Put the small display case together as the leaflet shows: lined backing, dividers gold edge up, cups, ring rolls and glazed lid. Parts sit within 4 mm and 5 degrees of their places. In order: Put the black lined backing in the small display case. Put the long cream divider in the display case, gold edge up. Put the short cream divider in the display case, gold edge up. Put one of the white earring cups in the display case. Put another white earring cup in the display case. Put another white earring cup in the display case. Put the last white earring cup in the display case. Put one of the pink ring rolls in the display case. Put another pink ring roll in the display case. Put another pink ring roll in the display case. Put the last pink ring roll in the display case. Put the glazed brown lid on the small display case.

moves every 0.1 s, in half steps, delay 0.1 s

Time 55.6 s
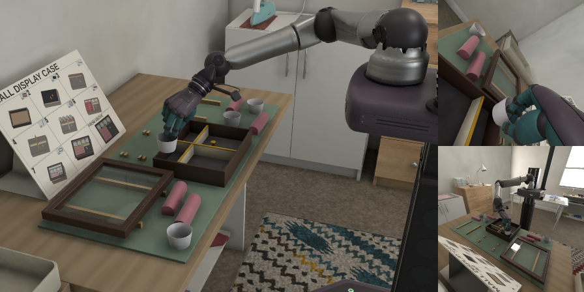C529 R471673573459591497456478413001t515538624i524554625m506554625r490542556l478542551e583611625

hold
R501502497
hold
R501504497
R501518497499500503500
R501536497e504530494
R502550499499500503500e507542490
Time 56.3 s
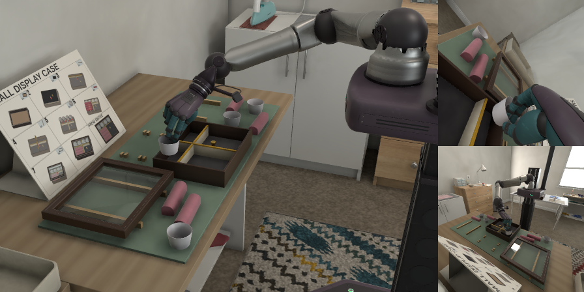C529 R471675573459591497457477413001t515538624i524554625m506554625r490542556l478542551e583613624

R500552500502498504500e506542489
R500546500
R501536497501500502500
R501530497
R501524497t500506498i499497499m500497499r500501500e497502499
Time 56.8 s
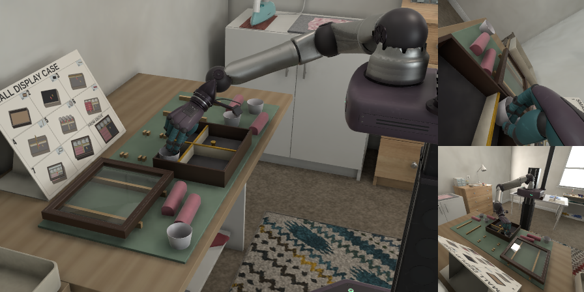C529 R471685573457590497458476413001t515538624i524554625m506554625r490542556l478542551e584621622

R501516497t500502500i500499500m500499500e496496502
Rt500499500i500501500m500501500r500499500
Rt500497500i500503500m500503500r500499500
Rt500495500i500506500m500505500
Rt500493500i500508500m500508500r500499504l501498502
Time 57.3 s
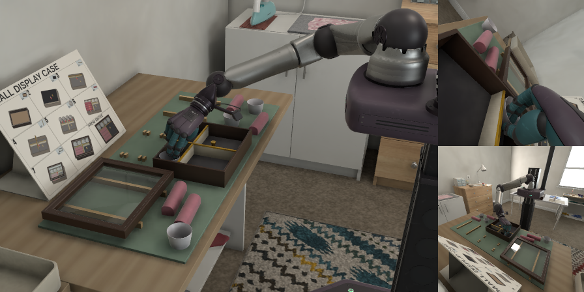C529 R471687573457590497457477413005t515535624i524556625m506556625r490542556l478542551e583621622

Rt500496500i500506500m500506500l501497504
Rt500499500i500503500r500499507l500498504
Rl500499503
Rr500500504
Rr500500502l501500502
